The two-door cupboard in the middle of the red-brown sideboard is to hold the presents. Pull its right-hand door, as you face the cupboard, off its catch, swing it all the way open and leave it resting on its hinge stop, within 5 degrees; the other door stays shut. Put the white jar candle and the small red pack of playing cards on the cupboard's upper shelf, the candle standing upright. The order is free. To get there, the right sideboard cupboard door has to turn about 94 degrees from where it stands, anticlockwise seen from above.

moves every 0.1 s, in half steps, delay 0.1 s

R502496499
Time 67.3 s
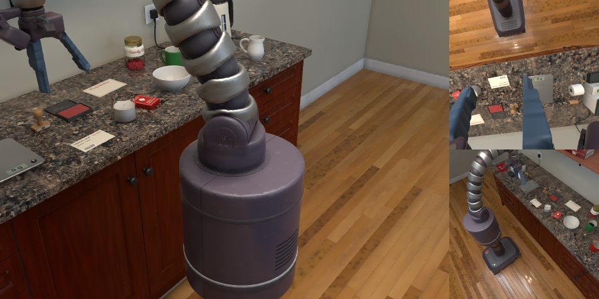C531 R385641555501600500438500422116e436538537

R502500499
R502508500e498512501
R502518500e500522502
R504526499e500532500
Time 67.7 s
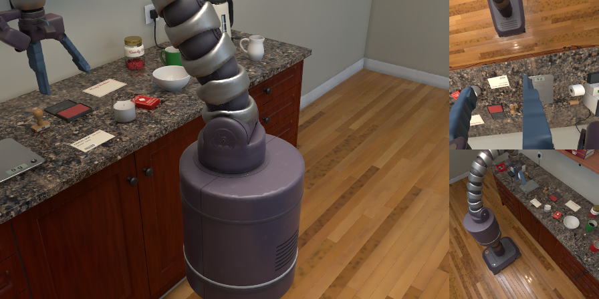C531 R385642555501600500438500422116e436539537

R502534499e500540500
R502542499e498544501
R502548500e497546503
R502548500e498546501
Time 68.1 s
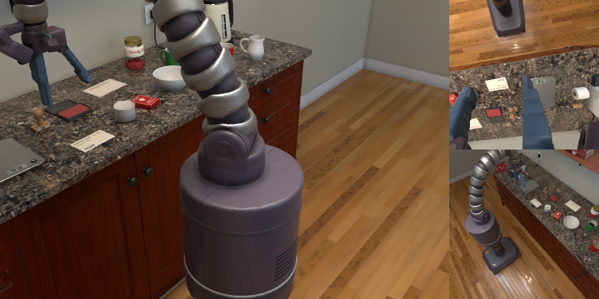C531 R385651555501600500438501422116e436547537

R502540499e500542500
R502536499e500540500
R502534499e500540500
R502536500e500542502
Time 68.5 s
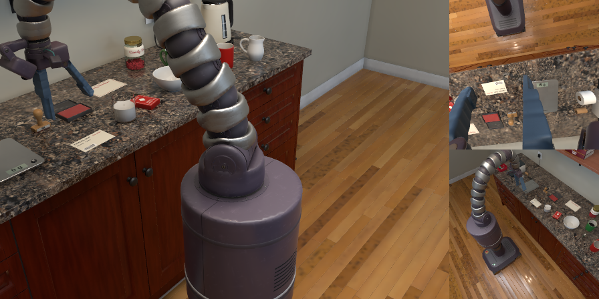C531 R385661555501600500438501422116e435556537

R502534500e500540500
R502538499e500542500
R502540499e500542500
R502536500e500540502
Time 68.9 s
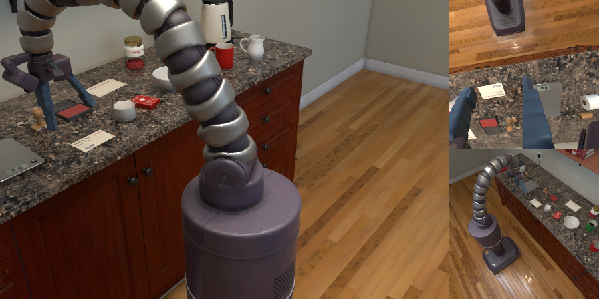C531 R385670555501600500438500422116e435565537

R502534500e500538502
R502534499e500538500
R502532499e500538500
R502534499e500540500
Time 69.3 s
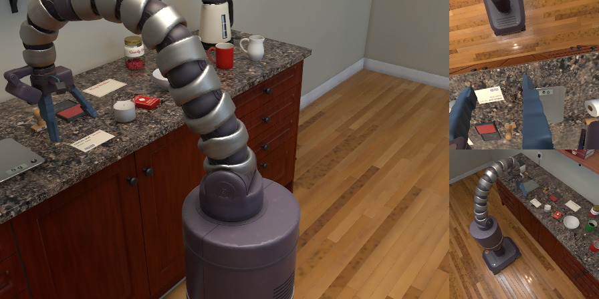C531 R385678555501600500438500422116e435573537

R502534499e500540500
R502536500e498540500
R502538500e498542501
R502536500e500540502
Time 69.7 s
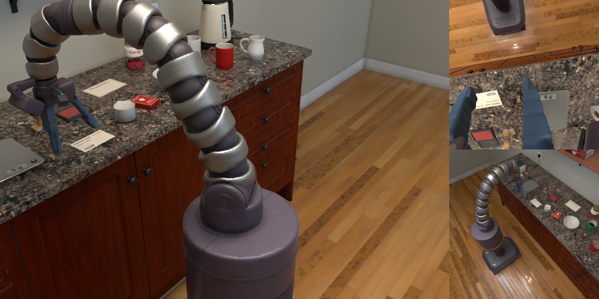C531 R385687555501600500438500422116e435582537

R502534499e500538500
R502534499e500538500
R502530499e500538500
R502524500e500536498
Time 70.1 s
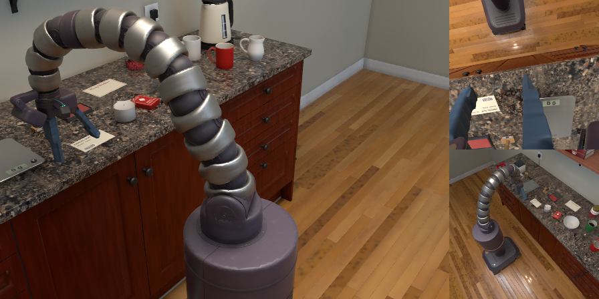C531 R385694555501600500438500422116e435590537

R502514500e500524498
hold
hold
hold
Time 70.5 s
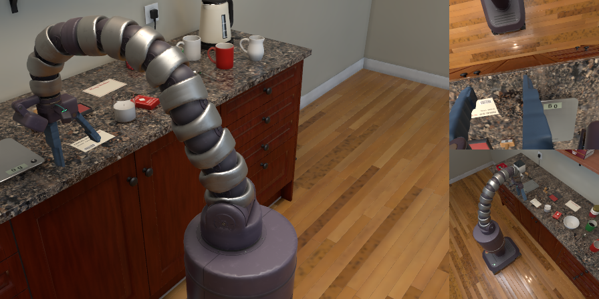C531 R385698555501600500438500422116e436595537

hold
hold
R520498501501496502497
R542498504505492505491
R572498509506488508500
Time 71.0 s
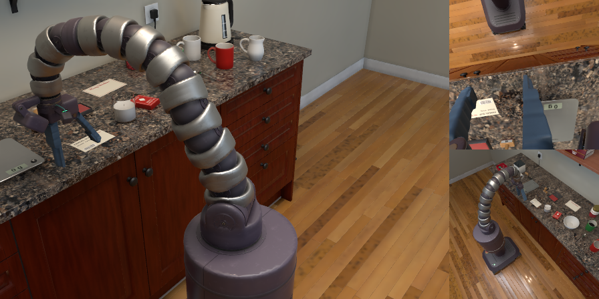C531 R387698555501600500438501421114e437595537

R589498514507486512493
R605500516507484512500
R607500516507482512493
R609502518509482513500
